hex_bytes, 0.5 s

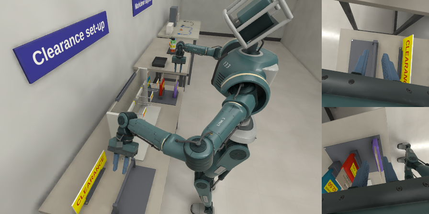R 162 685 1362, -1 100 -7, 98 0 -19, 30. L -147 652 415, -15 86 -48, -95 0 31, 30. Base. Camera 900, 2 62 79, 100 -3 0

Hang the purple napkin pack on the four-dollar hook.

800800800800800800B9389D7D38B48E27F8687B9C800800800
